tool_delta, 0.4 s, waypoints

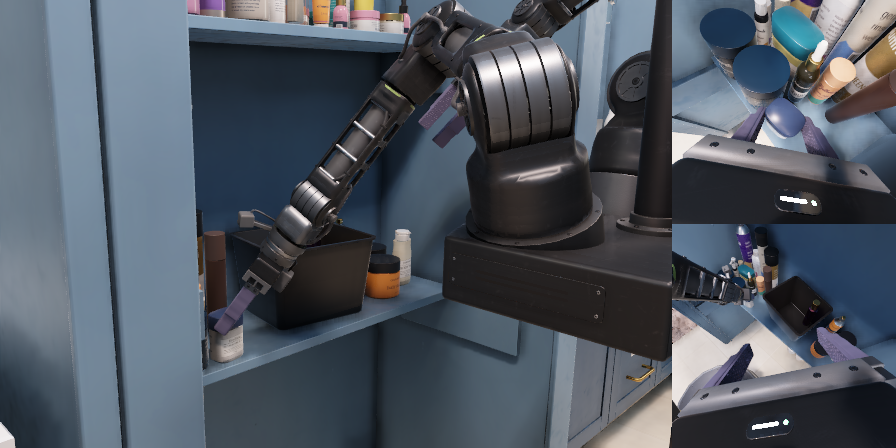R 185 81 1215, -65 76 10, -9 -21 97, 110. L -187 403 1064, -59 81 5, 8 0 100, 61. Camera 476, 0 21 98, 100 -1 0

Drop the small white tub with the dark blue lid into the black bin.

R500500500500500500500 L510500485500500500490
